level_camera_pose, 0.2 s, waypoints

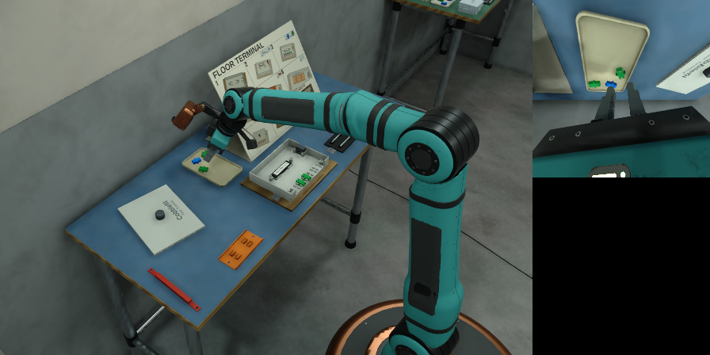R -168 938 1096, -47 88 10, -22 0 -98, 22. Camera 1010, 0 69 73, 100 0 0
R458735524453588510478500402022

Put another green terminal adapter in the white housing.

R455740525452587509480500402022
